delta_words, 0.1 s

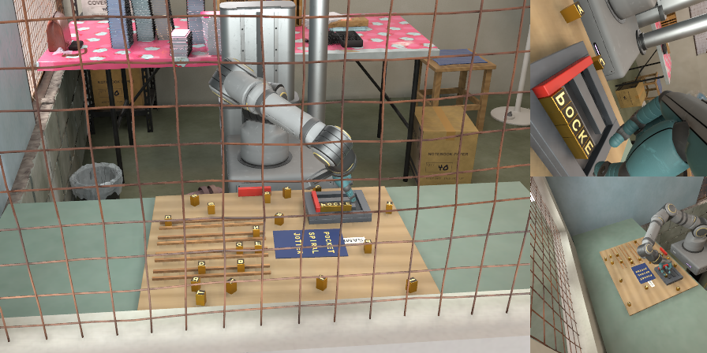R 184 672 1233, 42 91 7, -6 -5 100, 10, tips 13 24 104, 13 56 105, 6 36 55. Base. Camera 743, 0 45 89, 100 1 0

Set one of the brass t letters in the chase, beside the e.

R right 47 up 11 away 11 cw 6 tipleft 12 open 3t500498500i500501500m500500505 B500500500
